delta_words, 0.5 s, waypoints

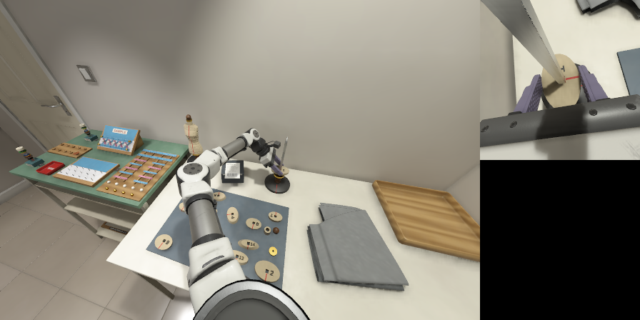R 202 548 582, 68 70 -19, -27 0 -96, 57. Base. Head 9 40. Camera 660, 0 65 76, 100 0 0

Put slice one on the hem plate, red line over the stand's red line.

R down 15 tipaway 0 open 14 B499500500
